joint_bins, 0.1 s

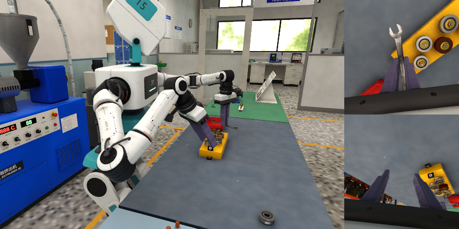R joints 40 53 -19 135 -106 97 19, 420 -190 161, 42 35 -84, -63 77 0, 60. L joints 80 42 -71 96 -97 103 11, 489 219 100, 1 1 -100, -65 -76 -2, 13. Torso joints 306. Base. Camera 450 -1001 497, -20 94 -28, 98 20 0

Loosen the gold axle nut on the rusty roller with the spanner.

128 128 128 128 128 128 128 120 128 131 127 146 132 128 154 0 128 128 128 128
